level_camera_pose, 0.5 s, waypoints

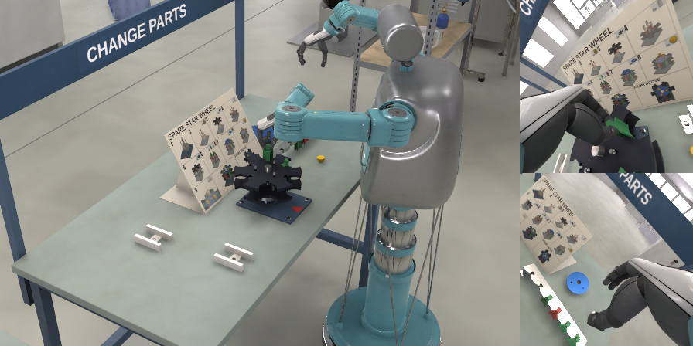R 208 1000 2330, 0 100 0, -96 0 27, 60, tips 15 9 125, 21 85 125, 4 84 125. L 39 1166 1998, 0 100 0, 100 0 2, 1, tips 15 -34 124, 16 -57 125, 7 -44 63. Base. Camera 1348, 1 54 84, 100 -1 0
R552750833500600500404500527060t500500500i500500500m500500500 L510792749500600500600500502001t500500500i500500500m500500500 B500500500

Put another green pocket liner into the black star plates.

R552750833500600500404500527061i500501500 L510795749500600500600500502000t504473488i506528486
